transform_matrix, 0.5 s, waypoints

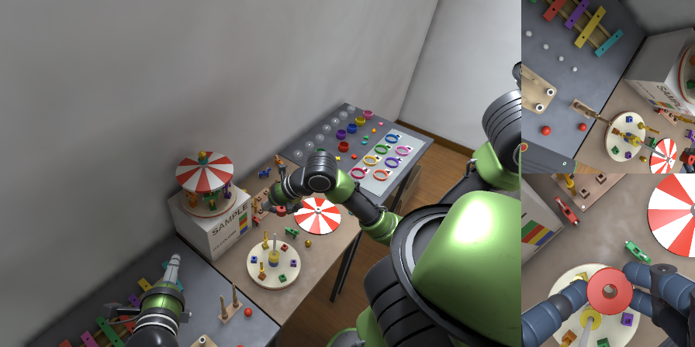R 485 -38 200, 27 -24 -93, -60 -80 3, 23, tips 0 -21 145, 12 19 146, -12 20 147. L 437 368 337, 52 -27 -81, 44 -73 52, 126, tips 0 75 145, 12 -74 147, -12 -74 147. Base. Camera 123 457 934, 48 -53 -70, -75 -67 0
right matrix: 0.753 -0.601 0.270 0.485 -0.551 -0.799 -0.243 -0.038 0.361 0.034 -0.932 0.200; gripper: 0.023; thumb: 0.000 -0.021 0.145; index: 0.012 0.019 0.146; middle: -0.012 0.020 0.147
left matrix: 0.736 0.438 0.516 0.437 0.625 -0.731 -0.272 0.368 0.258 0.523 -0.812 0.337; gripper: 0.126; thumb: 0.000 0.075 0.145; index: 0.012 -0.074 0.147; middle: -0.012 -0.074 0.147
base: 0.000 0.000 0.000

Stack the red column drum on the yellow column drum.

right matrix: 0.767 -0.561 0.311 0.454 -0.508 -0.827 -0.240 0.029 0.392 0.026 -0.920 0.201; gripper: 0.008; thumb: 0.000 -0.014 0.143; index: 0.012 0.013 0.144; middle: -0.012 0.013 0.145
left matrix: 0.736 0.437 0.517 0.437 0.625 -0.731 -0.272 0.368 0.259 0.523 -0.812 0.337
